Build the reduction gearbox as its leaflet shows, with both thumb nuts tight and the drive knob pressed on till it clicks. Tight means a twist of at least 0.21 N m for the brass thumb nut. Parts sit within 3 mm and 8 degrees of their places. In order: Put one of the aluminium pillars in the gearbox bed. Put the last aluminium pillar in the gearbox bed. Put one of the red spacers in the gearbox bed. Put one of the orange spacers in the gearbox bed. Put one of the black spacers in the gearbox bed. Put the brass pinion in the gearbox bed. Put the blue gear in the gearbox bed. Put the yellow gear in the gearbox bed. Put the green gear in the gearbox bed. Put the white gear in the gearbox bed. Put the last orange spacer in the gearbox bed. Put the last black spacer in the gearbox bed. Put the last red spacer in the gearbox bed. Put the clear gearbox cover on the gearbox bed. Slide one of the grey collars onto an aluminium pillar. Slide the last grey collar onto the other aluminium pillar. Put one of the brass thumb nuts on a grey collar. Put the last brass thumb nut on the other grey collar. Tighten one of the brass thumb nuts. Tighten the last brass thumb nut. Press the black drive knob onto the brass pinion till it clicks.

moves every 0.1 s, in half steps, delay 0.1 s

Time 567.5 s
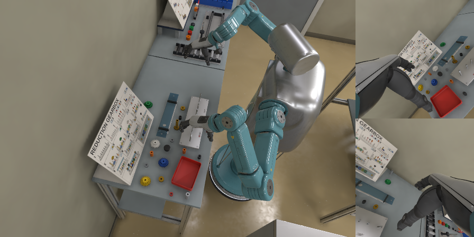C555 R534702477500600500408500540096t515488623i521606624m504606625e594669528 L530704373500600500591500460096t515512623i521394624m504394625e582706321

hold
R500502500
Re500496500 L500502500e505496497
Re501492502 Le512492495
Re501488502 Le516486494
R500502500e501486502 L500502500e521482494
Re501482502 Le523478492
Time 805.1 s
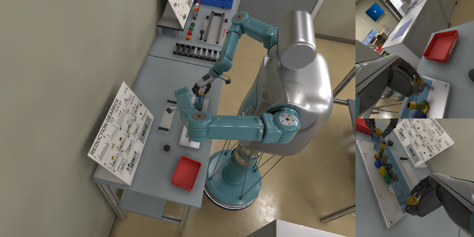C555 R548767478501600501407501463032t515524625i521571626m504571625e599696551 L532767411500600500433500575019t515472625i521436626m504439625e530688371

R498498502498434500500e482440500
R498500500498442498500
R497500503500446498500
R495500503500450500500e467458481
R497500503500454500500e488504492
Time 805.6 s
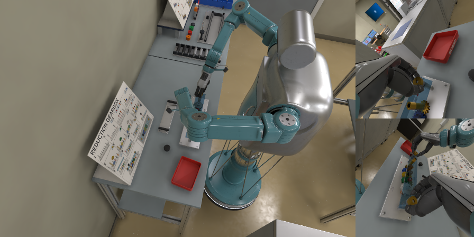C555 R548766479501600500448500415032t515524625i521570625m504570625e593679550 L532767411500600500433501575019t515472625i521436626m504439625e530688371

R500500500500454500500e502538502
R500498498500454500500e504548501
R500500500500444500500
R500500500500420500500
R500500500500400500500
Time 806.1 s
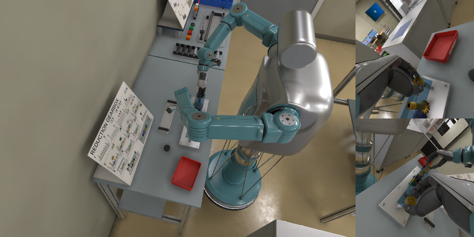C555 R547766479500600501489500401032t515524625i521570625m504570625e591685548 L532767411500600500433500575019t515472625i521436626m504439625e530688371

R500500498500392498500
R500500500500392500500e430512436
R498500500500390500500
R496500501502390500500e436498424
R498500500502390502500
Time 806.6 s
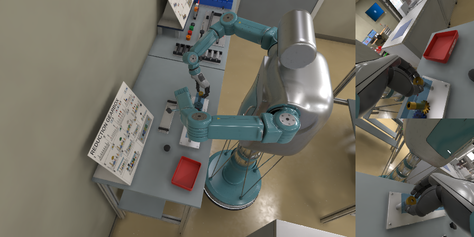C555 R547766479500600499575499434032t515524625i521570625m504570625e576691535 L532767411500600500433500575019t515472625i521436626m504439625e530688371

R498500500502408502500
R498502500502448502500e476492464
hold
hold
R498500502502500500500
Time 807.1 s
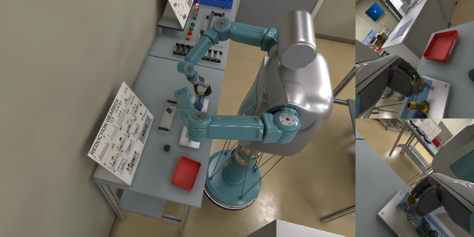C555 R547766479500600499600500490032t515524625i521570625m504570625e567690523 L532767411500600500433500575019t515472625i521436626m504439625e530688371

hold
R500500500
Rt500505500i500495500m500495500
Rt500506500
R498500500500502500500i500495500m500495500
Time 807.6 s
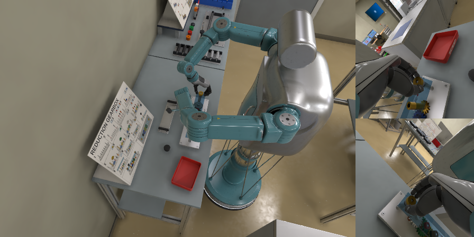C555 R547766479500600500600500490030t515524625i521569625m504569626e567690523 L532767411500600500433500575019t515472625i521436626m504439625e530688371

Rt500500499i500495500m500494500
R500500500500506500500i500499500m500495500
R500500500500516500500t500501500i500499500m500499500
R500500500500538500500t501508499i500497499m500500499 Lt503487496m500502499
R500502500500570500500t501512498i500493498m500497498
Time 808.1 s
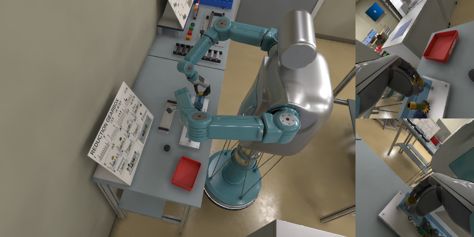C555 R547766480500600500599500485023t515526624i521565626m504563626e568690524 L532767411500600500433500575019t515472625i521436626m504439625e530688371

R500502498500596500500t501512497i500492498e545500562
R500500498500606500500t501509498i500494498
R500500498500608500500t501510497i499493498m500496498
R500500498500608500500t501508498i499495498e571492568
R500500498500608502500m500496499
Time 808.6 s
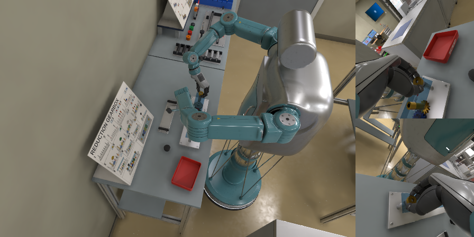C555 R547766479500600501556500417020t515529624i522564625m504564625e580691539 L532767411500600500433500575019t515472624i521436626m504439625e530688371

R500500500500606502500t501510498i500494499e560476548
R498500500498600500500t501511497i500493498e542458534
R498500500498582500500t501512497i499492498m501495498
R500500498498564500500e517480511
R500500498500556500500
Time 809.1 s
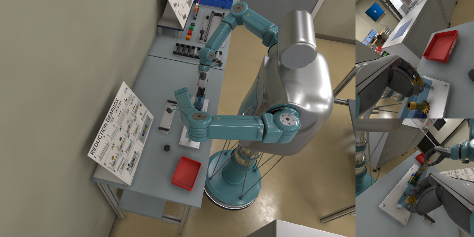C555 R547766479500600501470501405020t515529624i522564625m504564626e592682549 L532767411500600500433500575019t515472624i521436626m504439625e530688371

R500502498500558500500t501508498i500495499m500496499
R500502498500564500500
R500500500500570500500t502510498i500495499
R500502500500580500500t503511497i499494498m500495498
R498502500500594500500t504512497i499493498
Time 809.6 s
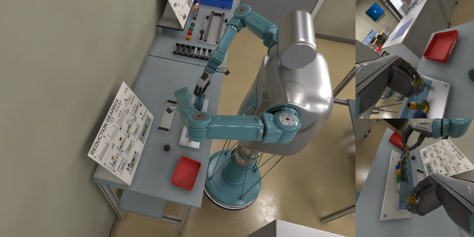C555 R548766479501600500424501435020t513529624i522563625m504565626e599690553 L532767411500600500433501575019t515472624i521436626m504439625e530688371

R498502500500606502500
R498500500502610502500m500494498e450564452
R498500500502610500500
R498502502502610500500
R500500502502594502500e449554429
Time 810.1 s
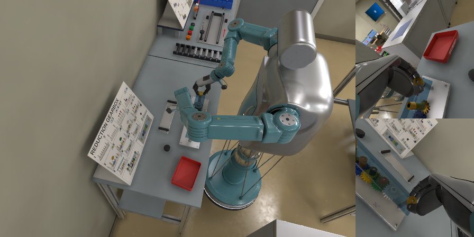C555 R547766478501600499402501520019t512529624i522563625m504565626e592707543 L532767411500600500433500575019t515472624i521436626m504439625e530688371

R502500500502554502500t508512497
hold
Rt511512497
hold
R500500498500500498500t507507499i499495499m500497499 Lt502492498i499506498m500501500
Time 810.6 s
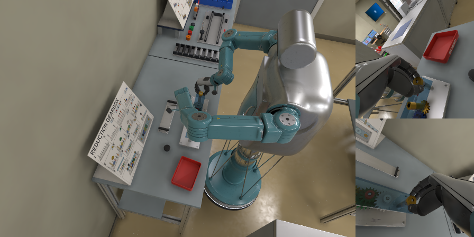C555 R547766479499600500420500560019t509530624i522563625m504564625e586714534 L532767411500600500433501575019t515472624i521436626m504439625e530688371

Rt501501500i500499500m500499500 Lt500499500i500501500m500501500
R502500500500496500500t500499500i500501500m500501500 L500500500500494500500t500501500i500499500m500499500
R502500500500486500500t500498500i500502500m500502500 L500500500500482500500t500501500i500498500m500498500
R502500500500466500500t501498500i500502500m500502500 L500500500500460500500t500502500i500498500m500497500
R500500500500434500500t501497500i500502500m500502500 L500500500500428500500t501502500i500497500m500497500e501506461
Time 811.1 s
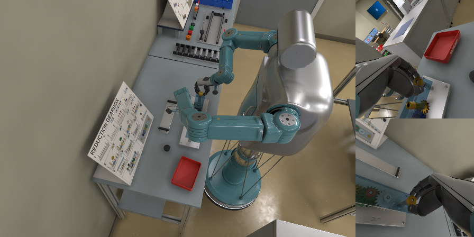C555 R547766479500600500417500556023t509528624i522566626m504566626e587713535 L532767411500600499430501571022t514474624i521435626m503438626e530689370

R500500500500410500500t502496500i500504499m500504499 L500500500500402500500t501505500i500495500m500493500
R500500502500402500500t504497500 L500500500500390500500i500496500e506504425
R500500502500400498500t504498501i499502500m500502500e551438554 L500500500500388500500t500502500
R500500502498398498500t504499500 L500500500500388500500t500499500m501498500
R500498500498402498500e521434528 L500500500502392500500t500498500i500501500
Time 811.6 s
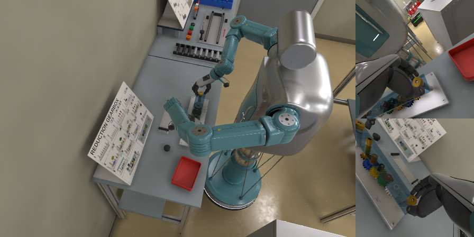C555 R547767479501600501401501483031t512524624i522570625m504570625e598701549 L532767411500600499400500495033t515478624i521430626m503431626e531690355

R500498500498412500500t502500500 L500500500502404500500
R498498500498422500500 L498498500502414502500e527486426
R498500502498430498500 L500498500502424500500
R497498503498440500500 L500498500502434500500
R494498501500448500500 L500500500500440500500
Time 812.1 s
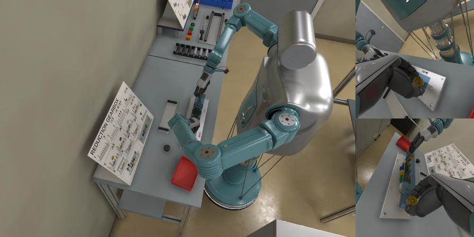C555 R548767479501600501442501419031t515524624i521570626m504570626e596685552 L531767411500600499438500421031t515476624i521431626m504430626e537688335

R496500501500448500500e486512491 L500500500500442500500e513474475
R500500500500450500500e500538498 L500500500500444500500
R502500502498452498500 L500500500500448500500e501458496
R500500500498454500500 L502500500500450500500e500464500
R500498498500454500500 L502500500500452500500e508492488
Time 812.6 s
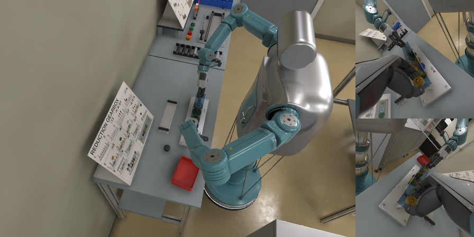C555 R547766479500600500484500401031t515524624i521570626m504570626e592686549 L531767411500600499486499401031t515476624i521431626m504430626e540681329

R500500500500452500500 L504500499500448498500
R500500500500446500500 L502500500500440500500
R500500500500440500500 L498500498500434502500
R498500500500434500500 L496500499500426502500
R498500500502422500500e448506452 L498500498500410502500
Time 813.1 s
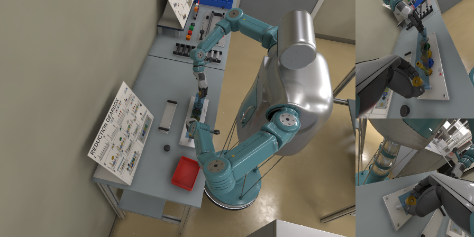C555 R547766479500600500531499405031t515524624i521570626m504570626e585690544 L532767411501600499536499407031t515476624i521431626m504430626e545688322

R500502500502408500500 L498500500500396502500
R498502500500402500500e440498433 L498498500500388502500e480564558
R498500500500410500500 L498500502500388502500
R498500502502444502500 L500500502498388502500e472564596
L502500502498398500500
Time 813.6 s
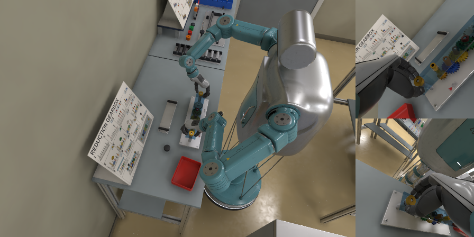C555 R547766479501600499589499455031t515524624i521570626m504570626e572691529 L531767410501600501596499472031t515476624i521431626m504430626e544705331

L502500502498438500500
R500500500500500500500
hold
hold
R500500500t500503500i500496500m500496500 Lt500497500i500505500m500504500
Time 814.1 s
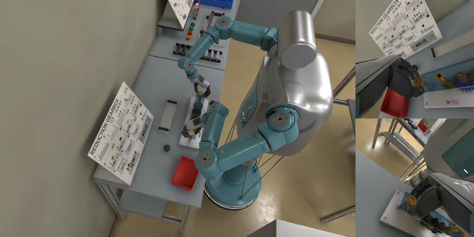C555 R547766479500600500593500464031t515524624i521570626m504570626e570691528 L532767410500600501598500519031t515476624i521431626m504430626e542714344

R500500500500502500500t500505500i500494500m500494500 Lt500495500i500507500m500506500
Ri500494500 Lt500495500i500507500
R500500500500502500500t500504500i500494500m500494500 L500500498500502500500t500495500i500505500m500506500
R500500500500502500500t500499500i500499500m500494500 Lt500501500i500502499m500506500
R500500500500504500500m500494500 L502500500500504500500m500506500
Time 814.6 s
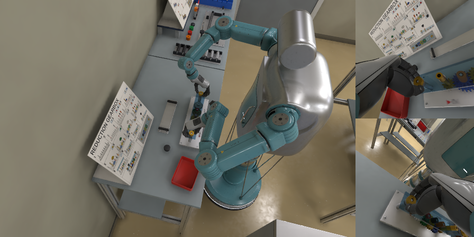C555 R547766479500600500593500463022t515527624i521565626m504564626e570691528 L532767411500600500598500518023t515473625i521435627m504436626e542713344

R500500500500514500500t501507499i500493498m500498499 L500500500500514500500m500506500
R500500500500528500500t501515496i499489496m501497497 L500500500500530500500t500491498i500509498m500502498
R500500500500560500500t502521494i499486495m501495496 L502500502500560498500t501484496i499513497m500504497e505462448
R500500500500590500500t502517495i499489496m500495497e548498557 L502502502500590498500t501481495i499515496m500504497
R500500498500604500500t504518495i499488497m500493498 L502500500500606500500t501485496i499513496
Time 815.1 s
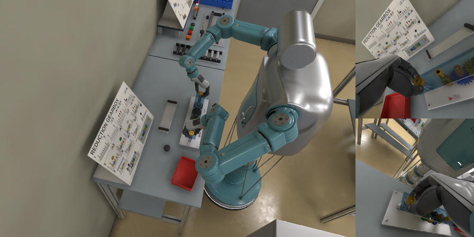C555 R547766479500600500581500442020t513528624i521563625m504563625e574692532 L531767410500600500600500495019t515472624i522437626m504440625e542709338

R497500497500608502500t506518495i499489497m500492497e568488565 L502500500502610500500t502484495i499515495m500505498
R495500497500610502500t509518495 L502502500502610498500t502482495i499516495
R493500497498606502500t511518495e560476548 L504502499502606498500e500430473
R493500497498588502500 L504500499502586498500t502483495i499517494
R498500500498568500500e522464518 L504500499502566498500m501506497
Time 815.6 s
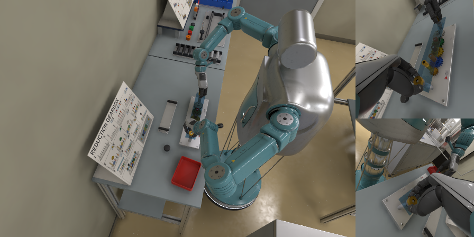C555 R547766479500600501500501400018t509529624i522562625m504563625e590688548 L531767411499600499551500414018t515470624i521436626m504440625e546692322

R502500502500558500500t513518495i498488496m500494498 L504500499500556498500
R504500499500554500500e519492512 L504500499500552498500
R502500500498550500500t517518495e530524516 L502502498498548498500e477460534
R506500499498548500500t518518495i498486495m500498499e536544516 L502500498498546498500e493502514
R509500496500546500500e538552512 L503500497498546500500e500534500
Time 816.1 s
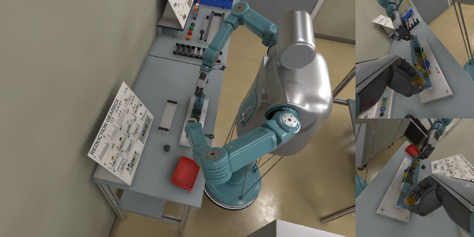C555 R546767479500600500450500413015t507530623i522563626m504559624e596685551 L531767411500600500502500400017t517471624i520436626m504441625e540678328

R507500496502546500500e535556509 L503500497500546500500t499483495m500504499e503546497
R505500497502550500500e529558502 L503500497500550500500
R505502497500570498500 L505500497498570498500
R503500497500586500500 L505500497498592500500
R502498498500566502500 L505502497500606498500t497484495
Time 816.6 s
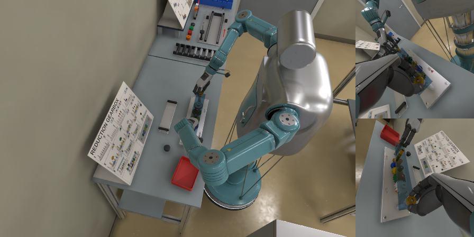C555 R547767479501600500416501445018t509529624i522563626m503562625e603698553 L531767411500600500456500410017t518470624i520435626m504441625e539687331

R498498502500532502500t509518494i498488496m501492497 L505502495500606498500
Rt502513495m501491496 L505500495498572498500t494484495m501502499
Rt497511496m501490496 L505500493496532501500
L503500493t491483494i501518494m501500499
Rt496511497
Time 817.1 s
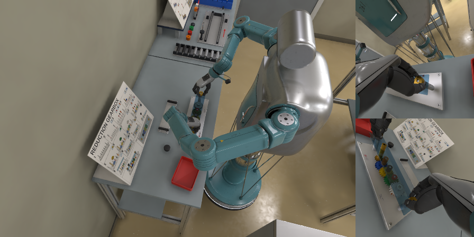C555 R547766478500600499404500472013t524534623i521560625m503564625e603704550 L531767412500600501410501457017t521471624i520435626m504443625e534692345

L503500493498504498500t490483494i500519493
Rt495511497 L503500493498520500500
L503500495496538501500e489498535
L503500495496548501500t489484495i499518494m501502500
Rt494511496 L503500495498550500500
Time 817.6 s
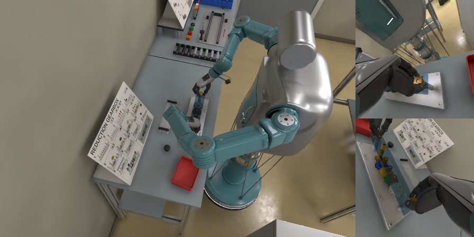C555 R547766478500600499404500472013t522533623i521559625m503563625e603704550 L531767411500600501405501469017t520471624i521436626m504441625e533692348

L503500493498534500500
hold
Rt493511496i500491497 L498500500498506500500t490482494i499514495m501506497
hold
Rt492511496
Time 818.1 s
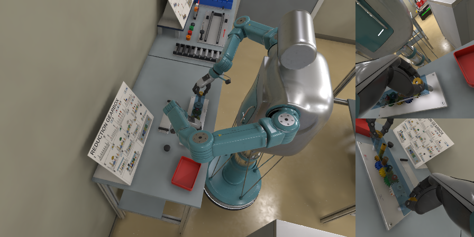C555 R547766478500600499404500472013t521533623i521559625m503564625e603704550 L532767410501600500400501491018t518472625i521438626m504439626e532692353

L498500502498504502500
Rt491511496 L498500502498520502500e496492517
L498500502500538500500
L498500502500548500500
Rt490512496i499492497m502489496 L500502502500548500500
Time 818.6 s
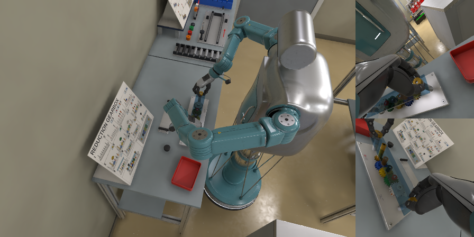C555 R547766478500600499404500472013t521533623i522559625m503564625e603704550 L532767411501600500400501504019t519472625i521437626m504439626e531692356

L500500498498532500500i500516494m500505498
Rt489512496
Lm500503499
hold
Rt494509497i499494498m501491496
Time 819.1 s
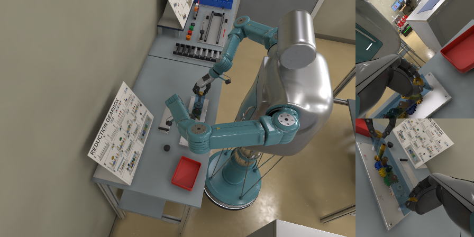C555 R547766478500600499404500473014t520533624i522559625m504564626e603704550 L532767411501600500404501526018t514472624i523438625m504440626e531692361

R500500508502498500500t496504499i500498499m500496499
Rt500499500i500501500m500501500
R500500508502498500500i500501500
Rt499498500i500501500m500502500 Lt497482494i498515495m501504498
R499502506502498500500t498497500i500502500m500502500
R499502504502496500500t498494500i500506499m500505499
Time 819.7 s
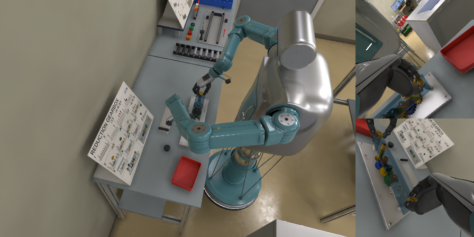C555 R547766478500600499404500471018t522531624i523562625m504566626e603704551 L532767411501600500403501526018t514472624i523438626m504440625e531692361

R499502504502488500500t495492500i499509499
R499502504502476498500i499509500m500503500
R502502502502450498500t496497501i499505501
R502500500500424498500t498500501i499501501m500499500
R500500500498420500500i499498500e485446507
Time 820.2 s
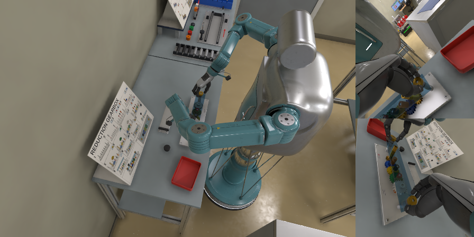C555 R548767479501600501416501446034t516523624i522572625m504571626e604701552 L532767411501600500403501526018t514472624i523438626m504440625e531692361

R498498500498426500500t499501500
R498498500500434500500i500499500
R498498500500460500500 Lt498482495m501504499
R498498498498484500500
hold
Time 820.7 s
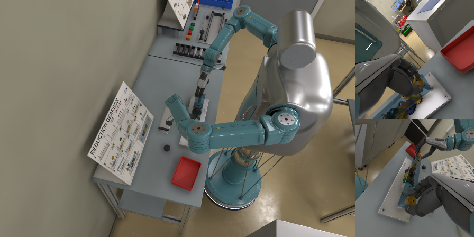C555 R547766479500600500454500411031t515524625i521570625m504570625e598690552 L532767411501600500403501526018t514472624i523438626m504440626e531692361

R500500500
hold
Rt500503500i500497500m500497500
Rt500505500i500495500m500495500
R502500502500502500500t500505500i500495500m500495500 Lt499482494i498516494
Rt500505500i500495500m500495500
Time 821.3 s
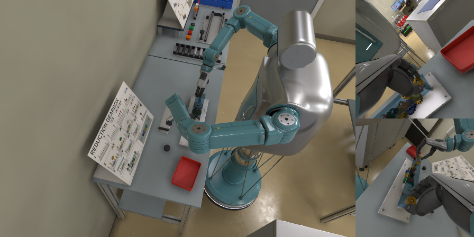C555 R547766479500600500455500411025t515526625i521566626m504566625e598690552 L532767411501600500403501526018t514472625i523438626m504440626e531692361

R500500500500502500500t500499500i500499500m500495500
R500500498502502500500t500501500i500498500m500499500
R500500500502504500500t501508498i500494498m500499499
R500500500500514500500t501515496i500490497m500497498
R502500500500526500500
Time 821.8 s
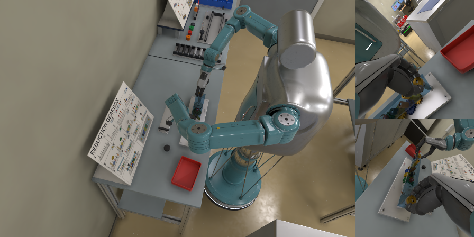C555 R547766479500600500452500412021t515528625i521565626m504564625e599690552 L532767411501600500404501526018t515472624i523438626m504440626e531692361

R502500498500546500500t502514496m500496498e526534506
R502500498500566500500t503514496i499490497m501495498e538560504
R500500500500582500500t505516495i499490497 L500500498
R498500500500588500500t508518495i498489497m501493498
R497498503500566502500m500491497
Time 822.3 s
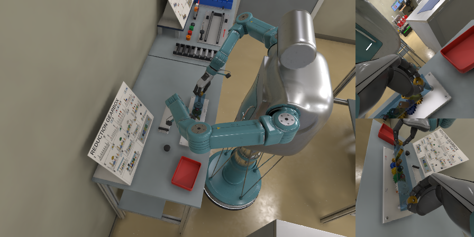C555 R548767478501600500414501449018t512531624i522562625m505566625e605700553 L532767411501600500404501526018t515472624i523438626m504440626e531692361

R495498505501532504500m500489496
Ri499492497 Lt500481494i497516494
Rt509518495
R496500509502504500500
R495500507502516500500
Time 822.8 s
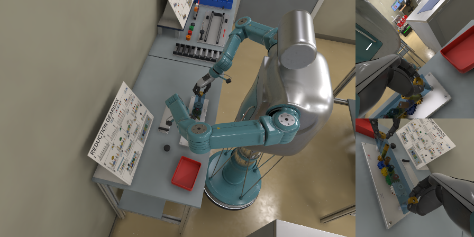C555 R548766478500600499405500468018t511530624i522560625m505566626e605705551 L532767411501600500404501526018t515472624i521438626m504440626e531692361

R495500507502534500500
R497500507502546500500t510518495i498493498
R498500509502550500500
R498500509502538500500t510519494m500487495
R499500513t502514495i499493498m500486495
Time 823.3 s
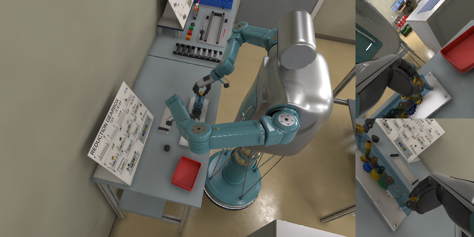C555 R548766477500600499400500498014t519534624i521558624m505567626e602711547 L532767411501600500404501527018t515472624i521438625m504440626e531692361

hold
Rt494509497i499493497m500490497
Rt495509497m500490497
Rt494505498i499496498m500492497
Rt494495500i500504500m500497498
Rt493486502i500512501m500502499
R502500516504500499500t493484502i500513501m500503499
Rt492484502i499512501m500503499
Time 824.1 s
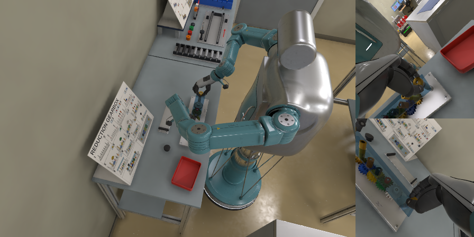C555 R547766477500600499400500502012t522537622i521560624m504567626e601712546 L532767411501600500404501527018t515472624i521438625m504440626e531692361

Rt494490501
R500500498500490500500t499497500i500501500m500501500
R500500498500478500500t501501500
R500502500500454500500t501503500e515466523
R500502502500428498500
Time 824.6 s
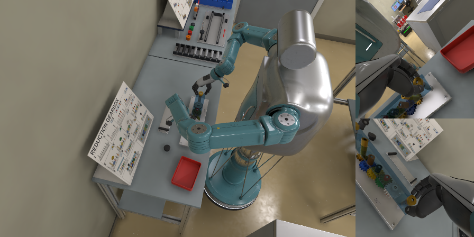C555 R548766479500600500400500495034t514522624i521571625m504570625e602711547 L532767411501600500404501527018t515472624i521437626m504440626e531692361

R500500502500412498500
R500500500500408498500
R498498500498412500500e481440508
R498498500498422500500
R496496501498434500500
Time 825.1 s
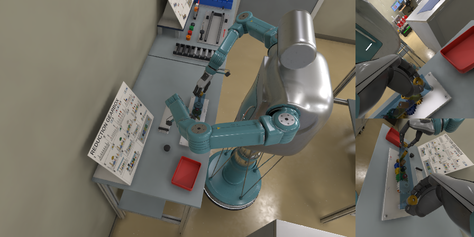C555 R548767479501600501430501429032t515524624i521570625m504570625e604697553 L532767411501600500404501526018t515472624i521437626m504440626e531692361

R498498498498460500500
hold
hold
Ri500501500
Rt500505500i500496500m500496500
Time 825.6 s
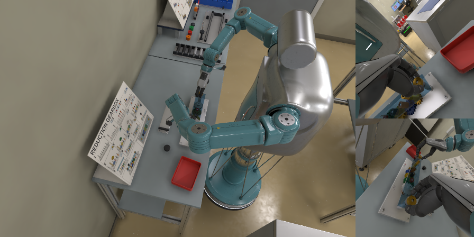C555 R547766479500600500455500411032t515524624i521570625m504570625e600692552 L532767411501600500404501527018t515472624i521437626m504440626e531692361

hold
R500500500500502500500m500496500
Rt500504500i500496500m500496500
R500500500500502500500t500499500i500496500m500496500
R500500500500504500500m500496500
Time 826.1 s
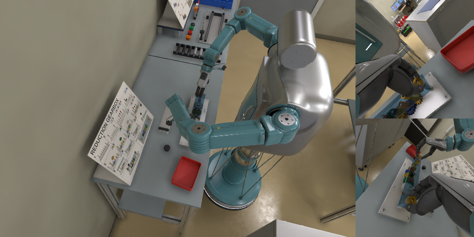C555 R547766479500600500454500411023t515528625i521566625m504565625e600692552 L532767411501600500404501526018t515472624i521437626m504440626e531692361

R500500500500514500500t500502500i500499500m501500500
R500500500500526500500t501510498i500497499m500499499
R502502500500548498500t502517495i499492497m500496498e526532505
R502502500502570498500t503519494i499489496m500494497e533556501
R500500500502584500500
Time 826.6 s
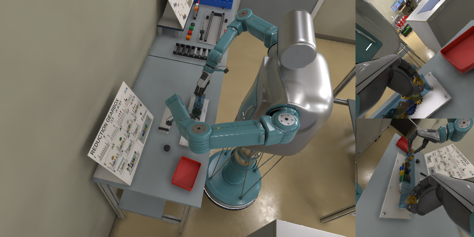C555 R548767479501600500432501426020t512529624i521564625m504565625e603695553 L532767411501600500404501526018t515472624i521437626m504440626e531692361

R498500500500588502500m501492497
R495498503499564504500m500490497
Rt507516496i499492498
R495500507502508502500
hold
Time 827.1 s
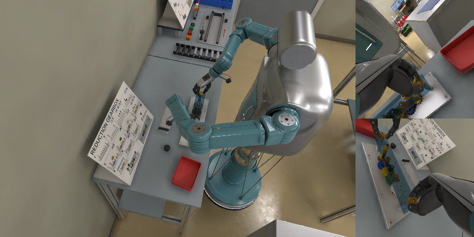C555 R548766478500600499405500468018t511531624i522561624m504566626e606707551 L532767411501600500404501526018t515472624i521437626m504440626e531692361

hold
Rt508514496i499494498m501491497 Lt500484495i499515495m501503499
R495498507502500500500t503506499i500498499m501496499 Lt500493498i500506498m500501499
Rt500499500i500501500m500501500 L500500500500500500500t500501500i500499500m500499500
R497498507502498500500t500499500 L500500500500498500500t500501500i500499500
Rt500498500i499501500m499502500 L500500500500492500500t500502500i499498500m500498500
R497496505t500498500i499502500m500503500 L500502500500480500500t500502500i500498500m500498500e501494487
